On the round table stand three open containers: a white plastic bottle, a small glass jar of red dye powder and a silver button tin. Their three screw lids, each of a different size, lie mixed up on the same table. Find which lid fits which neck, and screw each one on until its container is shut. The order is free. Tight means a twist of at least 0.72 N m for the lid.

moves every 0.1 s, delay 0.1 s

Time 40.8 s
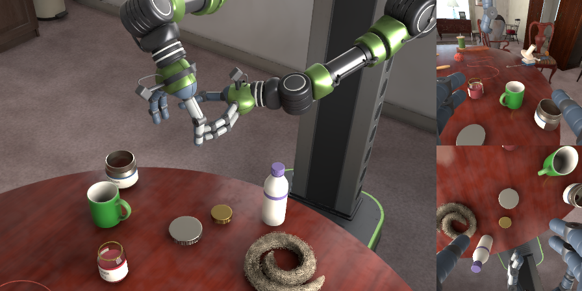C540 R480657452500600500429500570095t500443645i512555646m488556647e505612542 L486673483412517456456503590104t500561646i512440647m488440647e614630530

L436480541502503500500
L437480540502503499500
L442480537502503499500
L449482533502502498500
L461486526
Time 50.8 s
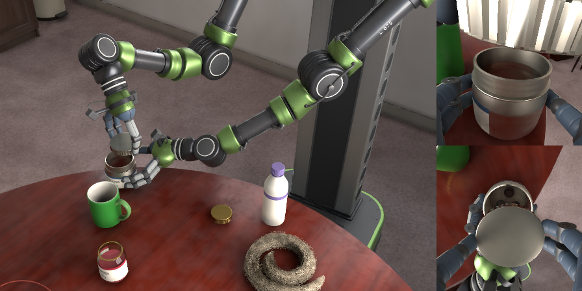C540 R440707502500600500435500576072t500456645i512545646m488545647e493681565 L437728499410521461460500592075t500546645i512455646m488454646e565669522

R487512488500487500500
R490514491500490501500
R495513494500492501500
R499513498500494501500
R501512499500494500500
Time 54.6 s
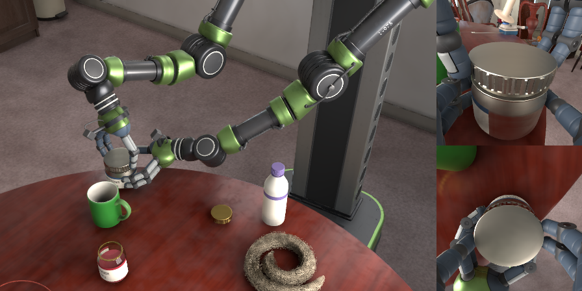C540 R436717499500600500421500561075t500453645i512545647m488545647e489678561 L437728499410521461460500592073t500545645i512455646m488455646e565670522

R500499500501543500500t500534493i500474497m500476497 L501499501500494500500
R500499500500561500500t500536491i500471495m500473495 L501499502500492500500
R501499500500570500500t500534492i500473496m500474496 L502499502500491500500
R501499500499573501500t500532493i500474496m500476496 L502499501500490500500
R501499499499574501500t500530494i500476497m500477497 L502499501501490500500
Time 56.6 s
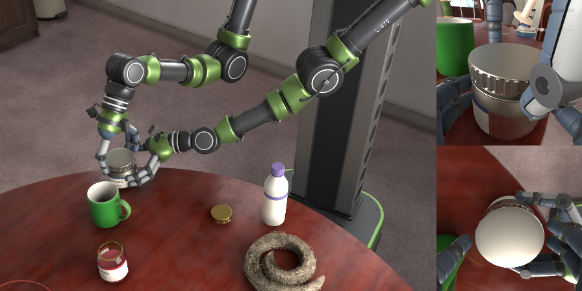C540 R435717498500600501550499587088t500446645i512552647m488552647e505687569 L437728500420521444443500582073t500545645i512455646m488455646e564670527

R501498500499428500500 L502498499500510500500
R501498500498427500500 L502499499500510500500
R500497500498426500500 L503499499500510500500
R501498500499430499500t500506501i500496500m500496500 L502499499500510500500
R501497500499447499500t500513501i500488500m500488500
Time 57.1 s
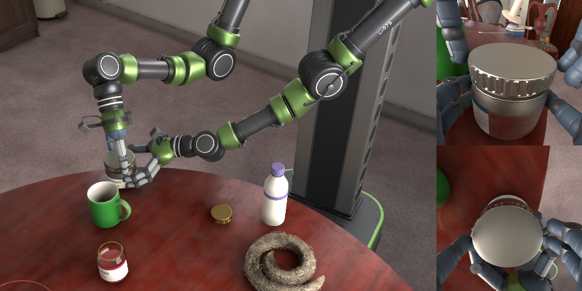C540 R436717499500600501455499589088t500446645i512552647m488552647e495682565 L437728499413521456455500589073t500545645i512455646m488455646e565670524

Ri500488500 L502499500
Rt500504500i500497500m500498500
R501499501500500500500t500513499i500491500m500493500
R501499500500521500500t500527495i500481498m500483498 L503499501500499500500
R501499500500544500500t500534492i500474497m500476497 L502499501500497500500
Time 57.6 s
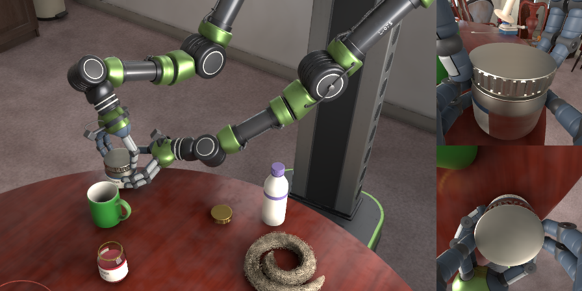C540 R436717499500600500420500560073t500455646i512545647m488545647e489678561 L437728499410521461460500592073t500545645i512455646m488455646e565670522

R501499500500562500500t500532492 L502499501500496500500
R501499500500571500500t500533491i500471495m500473495 L503499501500495500500
R501499500499575501500t500531493i500472496m500475496 L503499501500495500500
R501499500499574501500t500529494i500474496m500476496 L503499500501495501500
R500499499499566501500t500527495i500475497m500478497 L502499500501495501500
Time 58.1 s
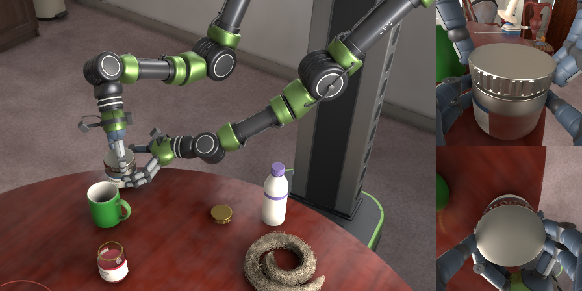C540 R436717499501600501479499598070t500457645i512545647m488543647e498684567 L437728500412521457456501590073t500545645i512455646m488455646e565670523

R500498499499556501500t500526495i500476497m500479497 L502499499
R499498499499544501500i500477497m500480497 L502499499500496500500
R500498500499534502500t500525495
R500498500499522502500t500525496i500478497
hold
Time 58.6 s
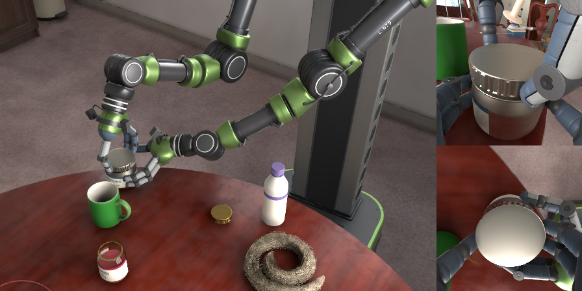C540 R436717498501600501546499589070t500457645i512545647m488544647e505687569 L437728500414521453452500588073t500545645i512455646m488455646e565670525

hold
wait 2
L502499500
hold
hold
Rt500519498i500483499m500485499
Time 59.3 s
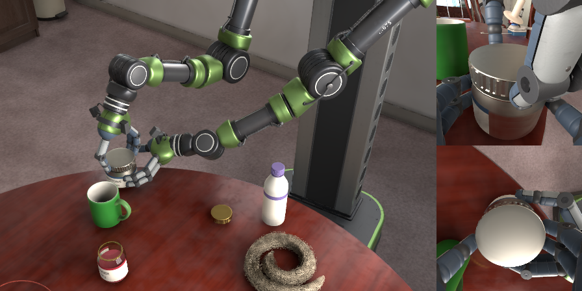C540 R436717498500600500558500581070t500457645i512545646m488544647e506687569 L437728500415521452451501587073t500545645i512455646m488455646e565670525

Rt500506500i500494500m500495500
R501498501500500500500t500499500i500501500m500501500
R501498501500497500500t500498500i500502500m500502500
R501498501500480500500t500497500i500503500m500503500
R501499501500461500500t500497500i500504500m500504500
R501499501500444500500t500492500i500507500m500507500
R501499501499436500500i500504500m500505500
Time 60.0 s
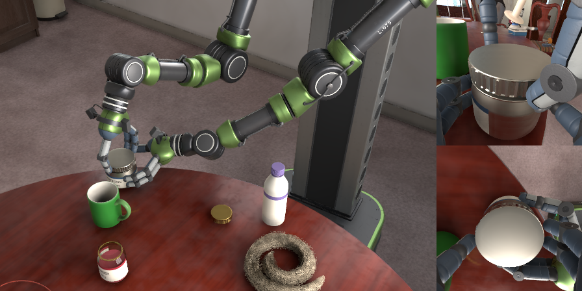C540 R436717498500600501545499589078t500452645i512548647m488547647e505687569 L437728500415521452451500587073t500545645i512455646m488455646e565670525

R501499500499432500500t500496500
R501498500499432500500
R501498500499431499500
R501498500499435499500
R501498500499451499500
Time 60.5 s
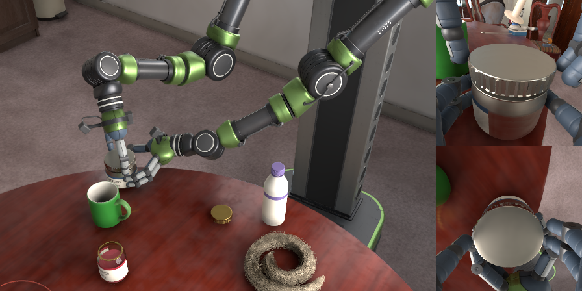C540 R436717499499600501453499588088t500447645i512552647m488552647e496682566 L437728500415521452451500587073t500545645i512455646m488455646e565670525

hold
hold
Rt500505500i500496500m500496500
R501499501500499500500t500513500i500488500m500488500
hold
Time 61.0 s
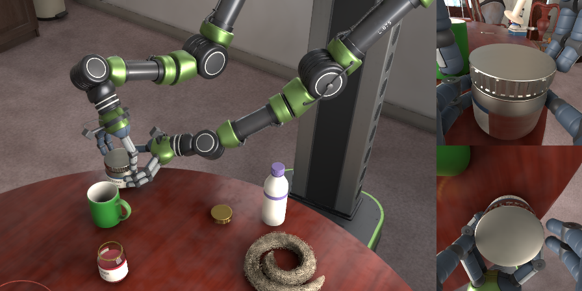C540 R436717499500600500427500568084t500449645i512550647m488550647e490679562 L437728500415521452451500587073t500545645i512455646m488455646e565670525

Rt500509500i500494500m500494500
Rt500519498i500487499m500487499
Rt500532493i500476497m500477497
R501499500t500535492i500473496m500475496
Rt500535491i500471495m500472495
Rt500533492i500472495m500473495
Rt500531493i500473496m500475496
Rt500529494i500475496m500476496
Rt500528495i500476497m500477497
Rm500478497
Rt500527495
R501499501500503500500i500477497
R501499500500522500500
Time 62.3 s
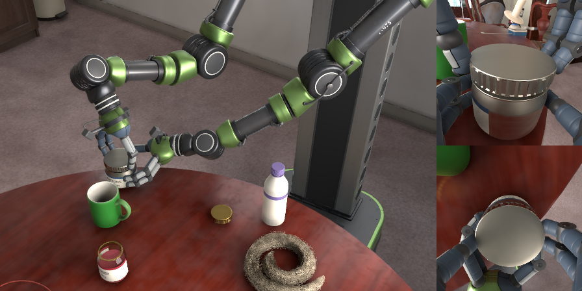C540 R436717499500600500427500568071t500457645i512545647m488544647e490679562 L437728500415521452451501587073t500545645i512455646m488455646e565670525

R501499500500540500500
R501499500500540500500
R500499500499529500500
Rt500525496i500478497m500482498 Lt500466493i500532494m500531495
Rt500524496m500484498
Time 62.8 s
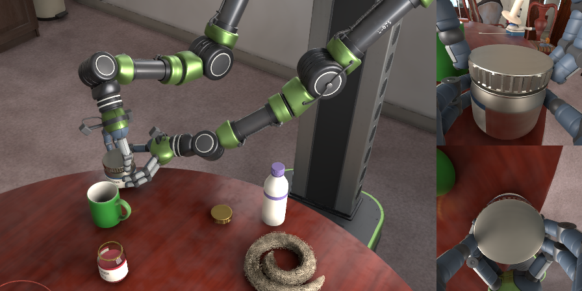C540 R436717499500600501450500587070t500457645i512545647m488542646e494682565 L436728500414521454453500588073t500544644i512453647m488453647e564669524

Rt500523497m500487499
Rt500521497i500479498m500489499
R499500500500502501500t500515498i500485499m500492499
R498500500500500501500t500505500i500495500m500497500
R499500500500498501500t500499500i500501500m500501500
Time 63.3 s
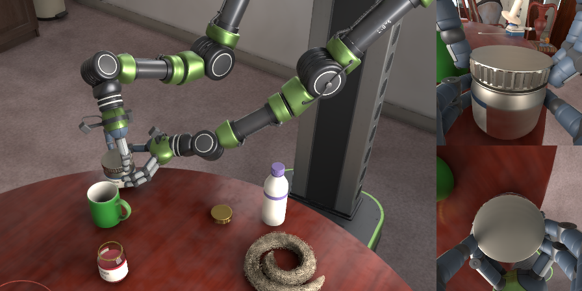C540 R436717499501600500457500590068t500457645i512546646m488540646e495682566 L436728500414521454453500588073t500544645i512454647m488453647e564669524

R498500499500495501500t500498500i500502500m500502500
R499500499500494500500t500498500i500503500m500503500 Lt500473496i500524497m500523497
R500499499500493500500t500497500i500504500m500504500 Lt500491499i500508500m500508500
R500498500500493500500t500489500i500511500m500513500 Lt500501500i500499500m500499500
R501497500t500488501i500508500m500514500 Lt500501500i500497500m500497500
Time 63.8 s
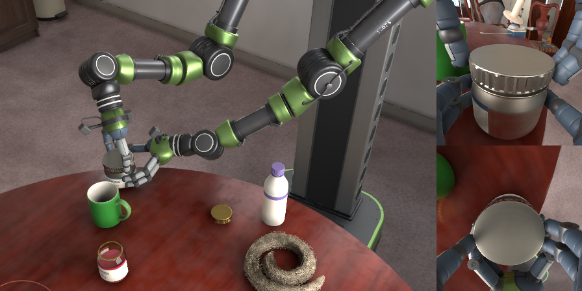C540 R436717499500600500452500588077t500452645i512549646m488545646e494682565 L436728500414521453452500588074t500545645i512454647m488454647e564670524

R501495500500496500500t500492501i500503500m500510500 Lt500502500i500496500m500496500
R501492500t500499501m500502500 Lt500503500i500495500m500496500
R501488501500498500500t500502500 L502497500500501500500t500514500i500488500m500489500
R502484501 L504497501i500491500m500491500
R502483501 L506497502t500509501
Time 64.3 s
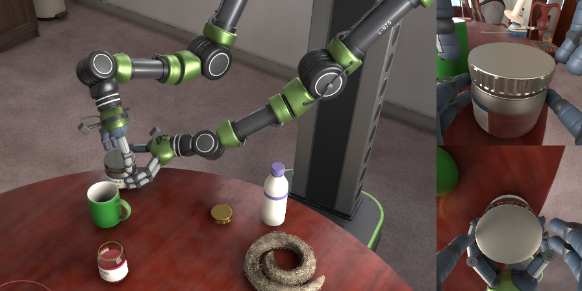C540 R436715499500600500447500585095t500443646i512555647m488556647e493681564 L437729500415521452451500587087t500551645i512447647m488448647e565670525

R502485500 L511496506
R501488500 L517495509
R501491498499500501500 L524492513501500501500
R502493496497499501500t500504500i500496500m500496500 L531491514502501500500t500497500i500503500m500503500
R504491490491498503500t500505500i500495500m500495500 L533488510506503499500t500489500i500511500m500511500
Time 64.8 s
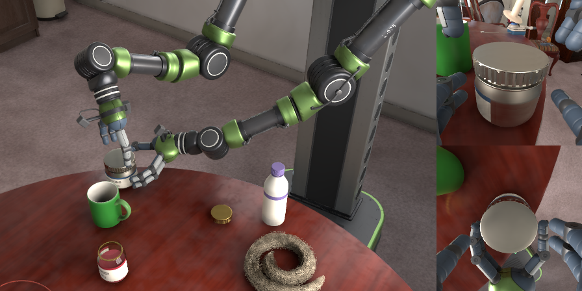C540 R435710499500600500447500585094t500444645i512555647m488555647e492680563 L440728502414521453452500588102t500560646i512442647m488442647e573677527

R506488484484497505500t500504500 L534487504511506497500i500511500
R509484476475497509500t500507500i500495500m500495500 L531487492517509492500t500489500i500511500m500511500
R512481469467497512500t500501500i500499500m500499500 L530489481522511487500t500498500i500502500m500502500
R515480467461498514500 L531490469525510480500t500486499i500510499m500510499
R517480467457499516500 L535492461527507474500t500496500i500504500m500504500
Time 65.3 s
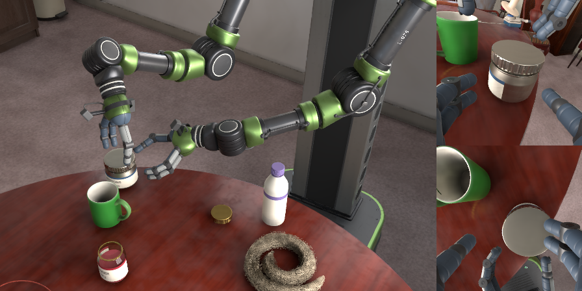C540 R437707493495598482444512582081t500451645i512549647m488550647e496683567 L451724504412530462458491590078t500549646i512453647m488453647e589686527

R519481472456500518500 L540492455527502469500t500499500i500501500m500501500
R520483477456500520500t500499500 L546493452526497465500t500502500i500499500m500499500
R521485483457500522500 L552493451523491461500m500501500
R521488487459500523500 L557493452521487459500i500501500m500501500
R520491491461500524500 L561493454518484459500
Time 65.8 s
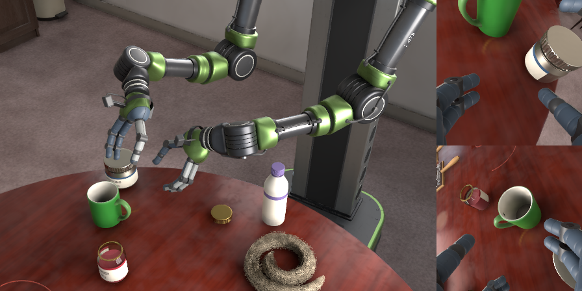C540 R443699480476571434436540566083t500449645i512550647m488550647e513691580 L465722489428568484457475587070t500544646i512457647m488457647e591685519

R519494494463500526500 L563493457516482459500
R519500498467502527500 L561494461514482461500
R519506500473505528500 L557494466512483464500
R518518500483510528500 L547495473509485471500
R518529497494515527500 L536496480507489478500
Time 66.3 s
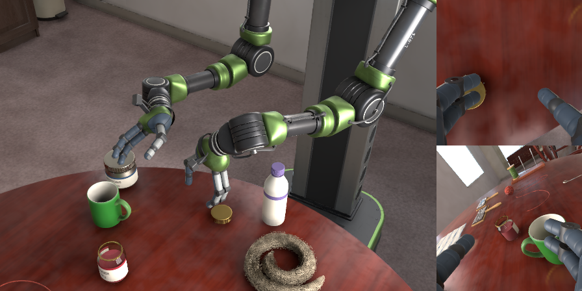C540 R451696476460517410421543543084t500449645i512550647m488550647e526693589 L491720471479598494428488568069t500544646i512458647m488458647e587681510

R514544494507521523500 L523497488504493486500
R511554491516526519500 L513498493503496492500
R506556490521528513500
R502553492521527509500
R499542494517523505500
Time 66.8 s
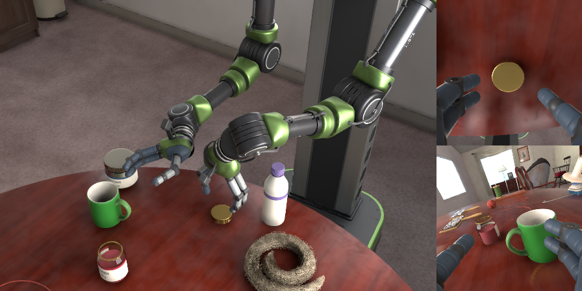C540 R455711473435506424426516565084t500449645i512550647m488550647e531693593 L501720466500600500420500560069t500544646i512458647m488458647e584678506

R498531497513517503500
R499518499508511502500 L500499501
hold
hold
hold
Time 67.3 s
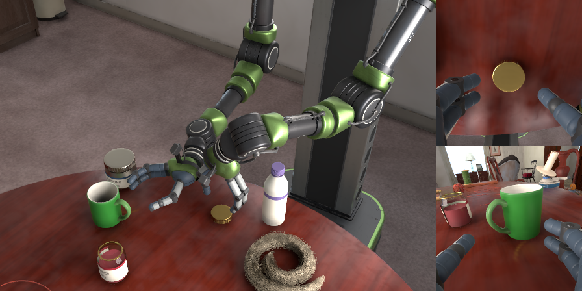C540 R454724472419514442442500581084t500449645i512550647m488550647e530693591 L501720465500600500420500560069t500544646i512458647m488458647e584678506

hold
hold
L501509501t500498500i500502500m500502500
L501518501t500494500i500505500m500505500
L501526501t500498500i500502500m500502500
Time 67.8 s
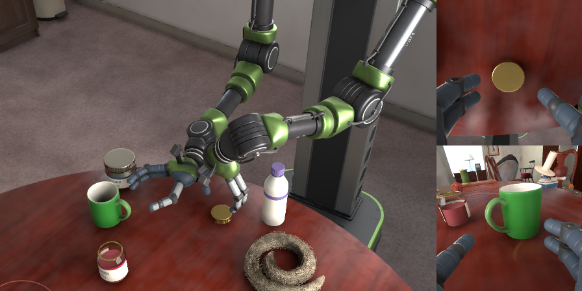C540 R454724472419514443442500582084t500449645i512550647m488550647e530693591 L501720466500600500420500560069t500543646i512458647m488458647e584678506

L500528500t500493499i500505499m500505499
L500525500t500501500i500499500m500501500
L501520500t500497500i500504500m500504500
L501513501t500497500
L501508501m500503500
